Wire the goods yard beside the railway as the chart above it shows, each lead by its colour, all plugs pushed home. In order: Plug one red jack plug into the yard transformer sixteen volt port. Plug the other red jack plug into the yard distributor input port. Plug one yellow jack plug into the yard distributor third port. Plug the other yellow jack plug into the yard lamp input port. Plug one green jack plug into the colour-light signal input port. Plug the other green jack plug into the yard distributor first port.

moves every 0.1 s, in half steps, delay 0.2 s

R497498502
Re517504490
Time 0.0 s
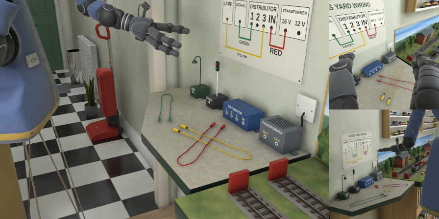C523 R510557535594530483477516404152t500408677i515590678m485590678e424429519

Re537510476
Re539512476
hold
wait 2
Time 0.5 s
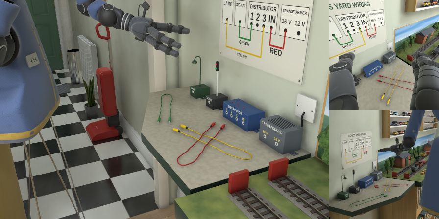C523 R510557535594530483477516404152t500408677i515590678m485590678e429430515

hold
B494498503
B483495509
B470491516
B459486522
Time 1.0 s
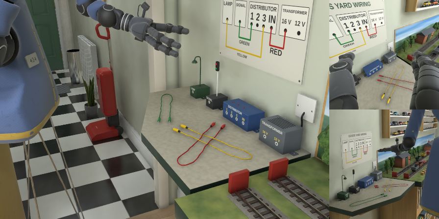C523 R510558536594530483478516404152t500408677i515590678m485590678e428430515

B450483527
B445482530
R503500501 B443481530
B445482529
B452484526
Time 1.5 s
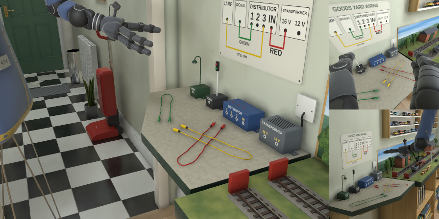C523 R482557541595530492487516402152t500408677i515590678m485590678e406430514

B461487520
B473491514
B486496507
hold
hold
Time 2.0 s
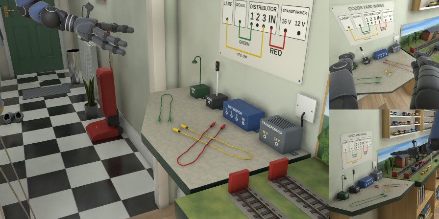C523 R461557544596530500495516401152t500408677i515590678m485590678e387430510

hold
hold
hold
hold
hold
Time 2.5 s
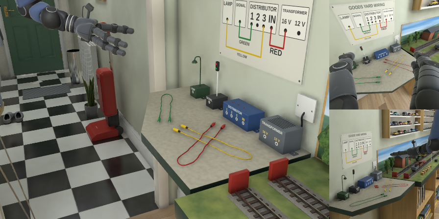C523 R462558544595530500495516401152t500408677i515590678m485590678e385430510

hold
hold
hold
hold
hold
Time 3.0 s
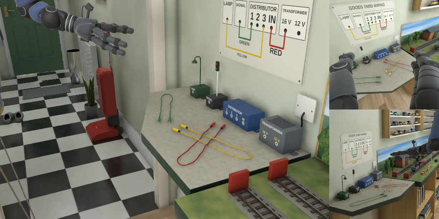C523 R461557544595530500495516401152t500408677i515590678m485590678e386430510

hold
R497498502
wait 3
R507504500508502505500t500506500i500494500m500494500e500496488
R521512499518506510500t500512500i500488500m500488500
R537520496528508516500t500511500i500489500m500489500
R550528493536512521500t500509499i500490499m500490499e581510402
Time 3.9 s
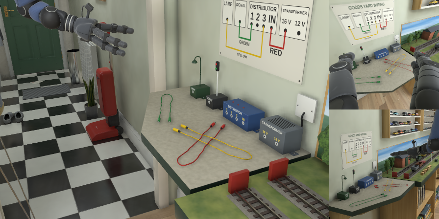C523 R462558544595531500494518402152t500410677i515589678m485589678e385430509

R559534493541516525500t500507499i500490499m500490499e586516390
R557534494542518526500t500506500i500489500m500489500
R557532494541518525500t500506500i500488500m500488500
R555532495539520526500t500507500i500488500m500488500
R556534496539522526500t500508500i500488500m500488500e574544395
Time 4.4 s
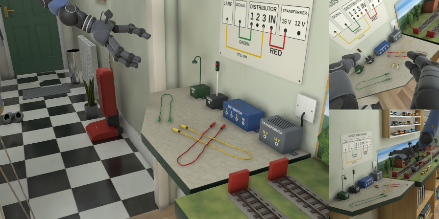C523 R476567542588548500475546415122t500425677i515570678m485570678e403433485

R558534495539524526500t500508500i500488500m500488500e572552398
R558534495537526527500t500508500i500488500m500488500e590576390
R558534495534526526500t500509500i500488495m500488495e602600383
R560534492533528527500t500510500i500488489m500488489e584594403
R559536493533530527500t500510500i500487483m500487483
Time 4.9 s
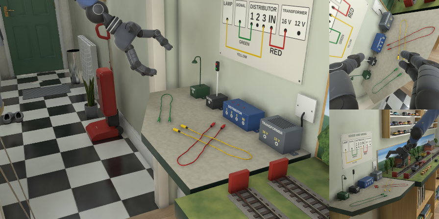C523 R492577540574567503446563445092t500437677i515551678m485551678e424446458

R556532496532532525500t500509500i500489487m500489487
R556532496529532525500t500511492i500489493m500489493
R558534495527534526500t500512487i500490498m500490498
R560536494525536527500t500512484i500494500m500494500e538560477
R561536493523536526500t500512489i500495500m500495500e534558487
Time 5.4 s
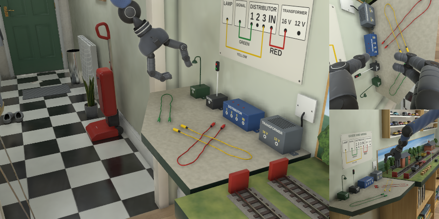C523 R508587538557582506419557483057t500452675i515532661m485532661e440466439

R560534494521536527500t500509494i500496500m500496500e535560493
R558538495521538527500t500507498i500496500m500496500
R561542496518540526500t500505500
R561554496514538524500t500506500
R557564501512534521500t500503499i500499499m500499499
